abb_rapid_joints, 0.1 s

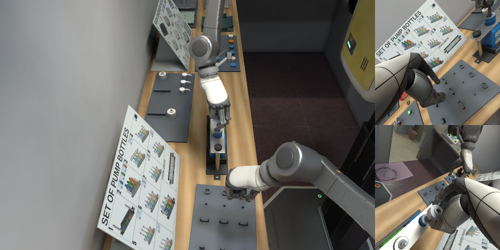R joints 105 32 -136 104 19 20 54, 505 28 1057, 1 0 -100, -35 94 0, 30, tips 15 28 134, 26 74 135, 6 74 135, -11 47 60. L joints 16 77 -57 139 14 -56 68, 451 292 1013, 0 0 -100, -97 26 0, 12, tips 15 -31 134, 16 -71 136, 7 -47 80, -11 -44 71. Torso joints 902. Base. Camera 550 769 1760, 6 -71 -70, -100 -4 -4
T_ROB_R: MoveAbsJ [105.4,31.8,-135.8,104.0,19.5,19.8,54.0], vmax, fine, tool0;
T_ROB_R: g_MoveTo 29.9;
T_ROB_R: Set_thumb [14.8,27.8,133.8];
T_ROB_R: Set_index [25.7,73.8,135.5];
T_ROB_R: Set_middle [6.3,74.0,135.0];
T_ROB_R: Set_ring [-10.9,46.5,59.9];
T_ROB_L: MoveAbsJ [15.9,76.7,-56.9,139.0,14.2,-55.8,67.7], vmax, fine, tool0;
T_ROB_L: g_MoveTo 12.0;
T_ROB_L: Set_thumb [15.3,-30.6,134.0];
T_ROB_L: Set_index [16.1,-70.7,135.5];
T_ROB_L: Set_middle [7.1,-46.9,80.4];
T_ROB_L: Set_ring [-10.6,-43.6,71.1];
Set_torso [902.0];
Set_base [0.0,0.0,0.0];

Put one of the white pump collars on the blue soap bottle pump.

T_ROB_R: MoveAbsJ [105.5,25.8,-136.6,89.8,3.6,43.2,50.7], vmax, fine, tool0;
T_ROB_R: g_MoveTo 15.0;
T_ROB_R: Set_thumb [13.8,38.8,130.8];
T_ROB_R: Set_index [25.2,68.7,134.1];
T_ROB_R: Set_middle [7.0,68.7,132.8];
T_ROB_R: Set_ring [-10.8,45.7,60.5];
T_ROB_L: MoveAbsJ [16.2,76.7,-56.9,139.2,14.4,-56.1,67.7], vmax, fine, tool0;
T_ROB_L: g_MoveTo 11.5;
T_ROB_L: Set_thumb [15.2,-30.3,134.0];
T_ROB_L: Set_index [16.4,-69.8,135.5];
T_ROB_L: Set_middle [7.0,-47.0,80.6];
T_ROB_L: Set_ring [-10.6,-43.9,71.3];
Set_torso [901.0];
